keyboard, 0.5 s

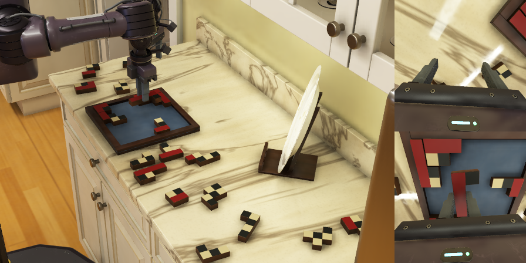R -172 1016 1735, 0 100 0, 55 0 -83, 22. L -160 1017 1983, 0 100 0, -50 0 -87, 86. Base. Camera 1096, 0 55 83, 100 0 0

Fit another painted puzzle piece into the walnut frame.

R> a73 f17 w45 e5 x10 L> w1
